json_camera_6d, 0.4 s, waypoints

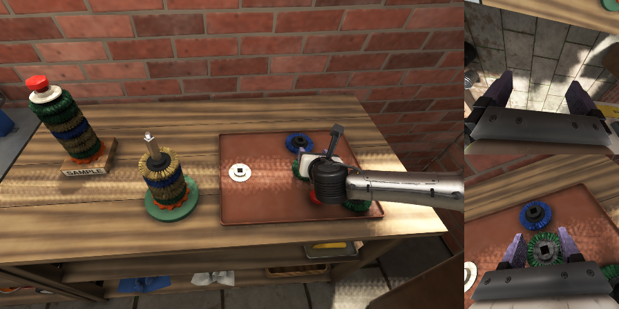R 232 3 661, 10 -33 94, 99 9 -8, 56. L -410 99 223, 0 64 77, 100 -5 4, 94. Camera 580, 0 -64 -77
{"right": {"position": [0.232, 0.003, 0.661], "rotation": [0.060, -0.938, -0.341, 0.993, 0.091, -0.075], "gripper": 0.056}, "left": {"position": [-0.410, 0.099, 0.223], "rotation": [-0.062, -0.764, 0.642, 0.998, -0.048, 0.040], "gripper": 0.094}}

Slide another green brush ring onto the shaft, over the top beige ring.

{"right": {"position": [0.232, 0.015, 0.678], "rotation": [0.059, -0.938, -0.342, 0.993, 0.090, -0.074], "gripper": 0.056}, "left": {"position": [-0.410, 0.099, 0.223], "rotation": [-0.062, -0.764, 0.642, 0.998, -0.048, 0.040], "gripper": 0.094}}
